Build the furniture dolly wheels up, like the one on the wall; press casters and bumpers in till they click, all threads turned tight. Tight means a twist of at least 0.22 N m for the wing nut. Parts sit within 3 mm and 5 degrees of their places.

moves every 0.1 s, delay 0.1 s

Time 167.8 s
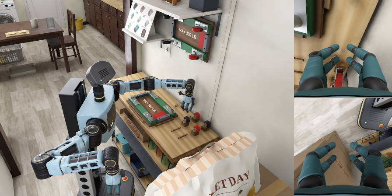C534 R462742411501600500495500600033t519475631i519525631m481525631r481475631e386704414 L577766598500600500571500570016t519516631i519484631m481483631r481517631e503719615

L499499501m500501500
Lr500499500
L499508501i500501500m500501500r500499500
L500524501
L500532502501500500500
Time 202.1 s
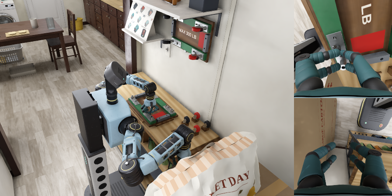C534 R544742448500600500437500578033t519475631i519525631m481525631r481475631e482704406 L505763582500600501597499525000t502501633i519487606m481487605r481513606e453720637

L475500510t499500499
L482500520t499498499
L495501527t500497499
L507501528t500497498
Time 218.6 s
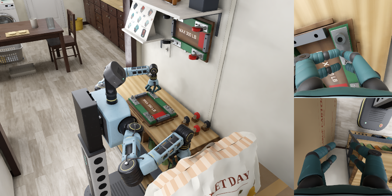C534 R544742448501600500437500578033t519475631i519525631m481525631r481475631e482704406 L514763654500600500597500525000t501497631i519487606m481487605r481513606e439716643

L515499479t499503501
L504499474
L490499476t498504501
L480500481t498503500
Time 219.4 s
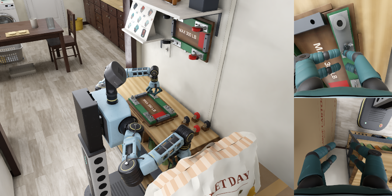C534 R544742447500600501437500578033t519475631i519525631m481525631r481475631e482704405 L514763646500600501597500525002t501505634i519487606m481487605r481513606e438717643

L505501528t499496498
L516502522t499497499
L523501507
L524500493t499501500
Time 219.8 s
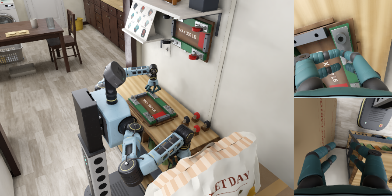C534 R544742448501600500437500578033t519475631i519525631m481525631r481475631e482704405 L514764654500600500597500525000t501497631i519487606m481487605r481513606e439717643

L517499481t499501500
L507499475
L494499474t499503500
L482500479t499502500
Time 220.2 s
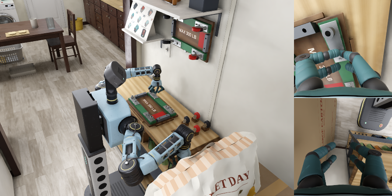C534 R544742448500600500437500578033t519475631i519525631m481525631r481475631e482704406 L520764651500600501597500525000t501498632i519487606m481487605r481513606e444717641

L474500491t499501499
L473500504
L480500517t499497498
L489501525t499497499
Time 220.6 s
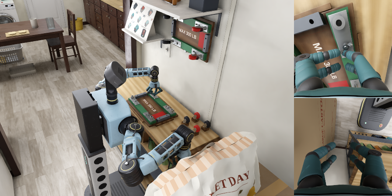C534 R544742448500600501437500578033t519475631i519525631m481525631r481475631e482704405 L514764646500600501597500525000t501504633i519487606m481487605r481513606e438717643

L503501528
L514502523t499497499
L523502510
L524501496t499501500
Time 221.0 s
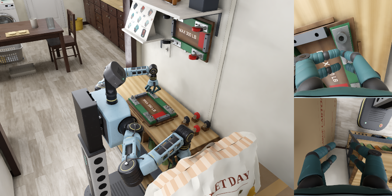C534 R544742448501600500437500578033t519475631i519525631m481525631r481475631e482704405 L513764653500600500597500525000t501498631i519487606m481487605r481513606e438717643

L517499484t499503501
L508499478
L502499481t499505501
L499500487t499503500
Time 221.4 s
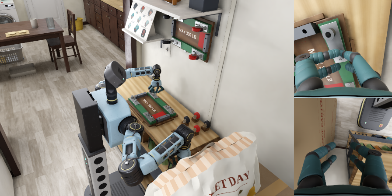C534 R544742448500600500437500578033t519475631i519525631m481525631r481475631e482704406 L520764651499600501597500525000t501498632i519487606m481487605r481513606e444717641

hold
Lt499499499
Lt499499499
hold
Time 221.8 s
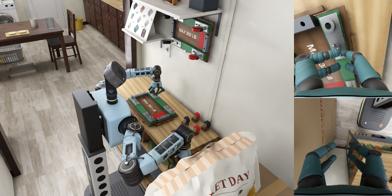C534 R544742448500600500437500578033t519475631i519525631m481525631r481475631e482704406 L520764648500600501597500525000t501503633i519487606m481487605r481513606e444717641

L499497500
L500494503499500500500
L501489504
L501485504t499498499
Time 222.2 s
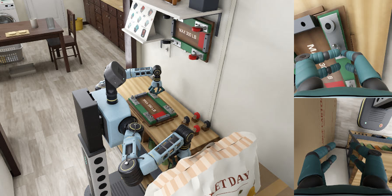C534 R544742448500600500437500578033t519475631i519525631m481525631r481475631e482704406 L520763649500600500597500525000t501503633i519487606m481487605r481513606e444717641

L500483502t499497499
L499484501t500498500
L494485498
L486487494
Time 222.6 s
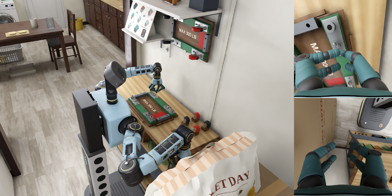C534 R544742448500600500437500578033t519475631i519525631m481525631r481475631e482704405 L520758649500600500597500525000t501500632i519487606m481487605r481513606e445716641

L472490486
L455493478e456497510
L442495472
L434497468
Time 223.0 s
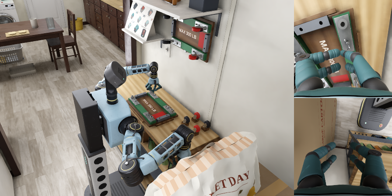C534 R544742448500600500437500578033t519475631i519525631m481525631r481475631e482704406 L511755645500600501597500525000t501500633i519487606m481487605r481513606e438715643

L433500467
L435501468
L444502472
L455502477
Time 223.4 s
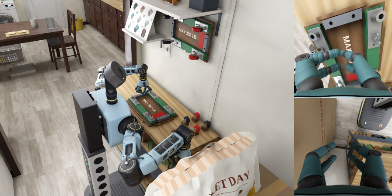C534 R544742448500600500437500578033t519475631i519525631m481525631r481475631e482704406 L491755635501600501597499525000t501500633i519487606m481487605r481513606e418714644

L469502484
hold
L492500496
hold
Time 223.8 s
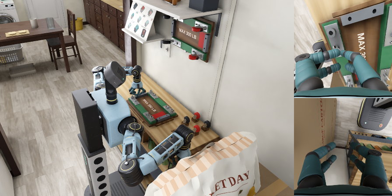C534 R544742448500600500437500578033t519475631i519525631m481525631r481475631e482704406 L481755630500600500597500525000t501500633i519487606m481487605r481513606e407713643

hold
hold
L499508501
L499517501
L499522501
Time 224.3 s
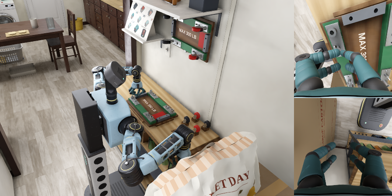C534 R544742448500600500437500578033t519475631i519525631m481525631r481475631e482704406 L481756630500600500597500525000t501500633i519487606m481487605r481513606e406713643

L499520499
L500513491
L501507482
L495503477
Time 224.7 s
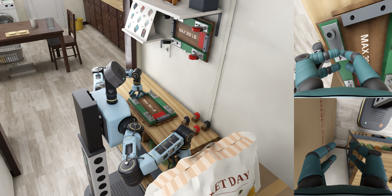C534 R544742448500600500437500578033t519475631i519525631m481525631r481475631e482704406 L481762630499600500597501525000t501500633i519487606m481487605r481513606e406714642

L487501479
L478500488
L473499498
L477499511t499496498
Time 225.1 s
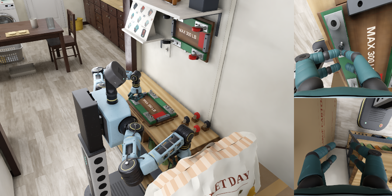C534 R544742448500600500437500578033t519475631i519525631m481525631r481475631e482704406 L478763624500600500597500525000t502503634i519487606m481487605r481513606e404714642

L484500521
L497501527t500494498
L509502526t500495498
L519502517
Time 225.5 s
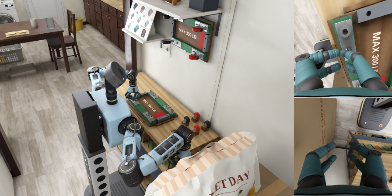C534 R544742447500600501437500578033t519475631i519525631m481525631r481475631e482704405 L473763627500600500597500525000t501498632i519487606m481487605r481513606e398712640

L525501504
L522500489
L515500479t500504501
L502500474
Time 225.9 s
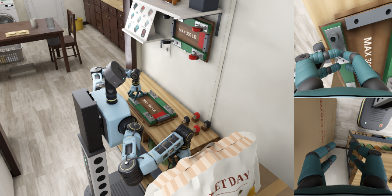C534 R544742448501600500437500578033t519475631i519525631m481525631r481475631e482704406 L479763631499600500597501525000t502494630i519487606m481487605r481513606e404714642

L490500474t498505501
L479501482t498504501
L473500494t498500500
L475500509t499500500
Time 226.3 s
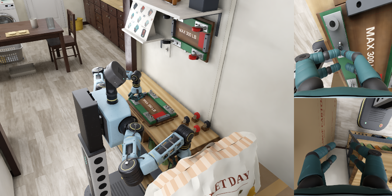C534 R544742448500600500437500578033t519475631i519525631m481525631r481475631e482704406 L479763624500600500597500525000t501502633i519487606m481487605r481513606e405714642

L482500520
L495501526t499496498
L507501527t499496498
L518502519t499497499
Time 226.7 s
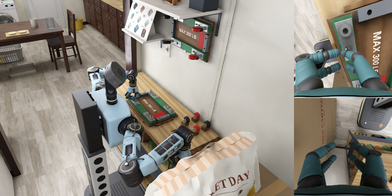C534 R544742447500600501437500578033t519475631i519525631m481525631r481475631e482704405 L473763627500600500597500525000t501501633i519487606m481487605r481513606e398712640

L524502507
L523501492
L517500481e520502507
L505499475t499503501
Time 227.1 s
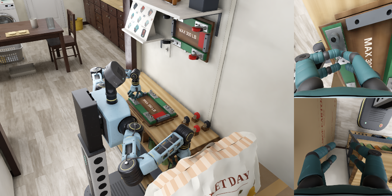C534 R544742448501600500437500578033t519475631i519525631m481525631r481475631e482704406 L479764631499600500597501525000t501495631i519487606m481487605r481513606e404714642

L493500473
L481500480t499503500
L474500491t499502500
L474500506
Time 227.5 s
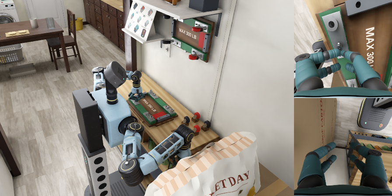C534 R544742448500600500437500578033t519475631i519525631m481525631r481475631e482704406 L479764624500600500597500525000t501502633i519487606m481487605r481513606e405714642

L480500518t499496498
L492500525
L504501528t500495498
L516502521
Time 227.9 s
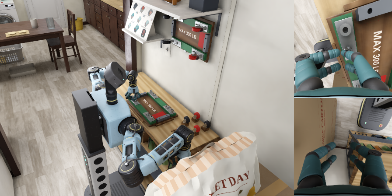C534 R544742447500600501437500578033t519475631i519525631m481525631r481475631e482704405 L473763626500600500597500525000t501501633i519487606m481487605r481513606e398712640

L523502510
L524501495
L519500483t499503501
L508500476t499505501
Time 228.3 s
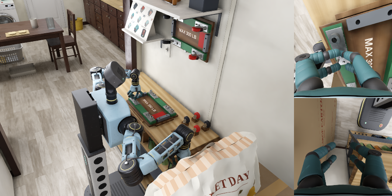C534 R544742448501600500437500578033t519475631i519525631m481525631r481475631e482704406 L478764631499600499597501525000t501495631i519487606m481487605r481513606e403714642

L496500473
L483500479t498503501
L475499488
L474499503t499499499
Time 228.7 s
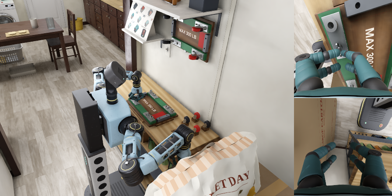C534 R544742448500600500437500578033t519475631i519525631m481525631r481475631e482704406 L479764624500600500597500525000t501503633i519487606m481487605r481513606e405714642

L478500515
L490501524t499494497
L501501528t499496498
L514502523t499496499
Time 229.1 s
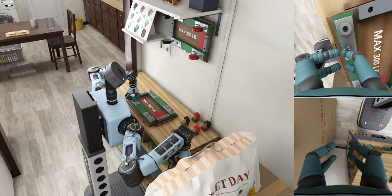C534 R544742447500600501437500578033t519475631i519525631m481525631r481475631e482704405 L473764626500600500597500525000t501502633i519487606m481487605r481513606e398713640

L522502513t499500500
L523501498
L519500487
L512499485
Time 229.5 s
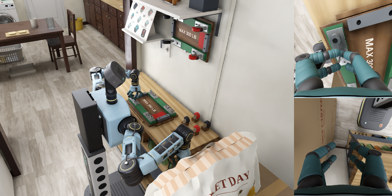C534 R544742448501600500437500578033t519475631i519525631m481525631r481475631e482704406 L478764631499600499597501525000t501496631i519487606m481487605r481513606e403714642

Lt498505501
Lt498505501
hold
hold
